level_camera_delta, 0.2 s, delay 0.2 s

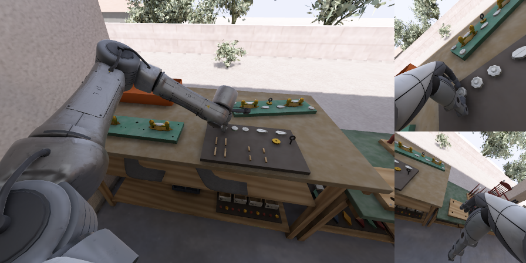R 612 227 82, 0 100 0, 49 0 87, 104, tips 9 -10 133, 25 112 135, 7 113 135, -11 113 131. L 129 460 605, -1 100 0, -17 0 -98, 13, tips 16 -30 122, 18 -71 124, 7 -47 80, -11 -43 71. Base. Head 29 39. Camera 481, 0 63 78, 100 0 0

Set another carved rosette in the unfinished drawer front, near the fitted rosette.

R500500500 L500500500500500500487t501493498i501508497m500500496r500500497 B500500500 E499500
